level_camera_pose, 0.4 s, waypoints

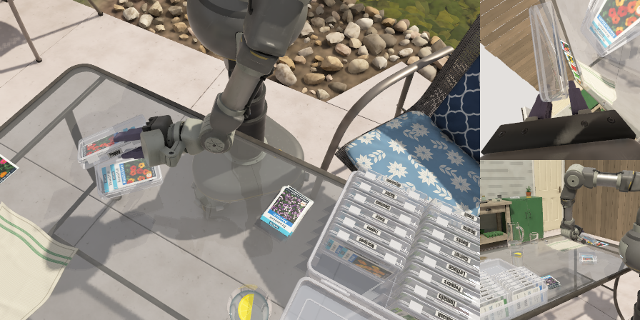R -261 705 503, -95 30 7, 24 88 -41, 33. Camera 905, 0 84 55, 100 0 0
R435676376405530507524588459033

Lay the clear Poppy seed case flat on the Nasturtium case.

R433693378404522517514590458023
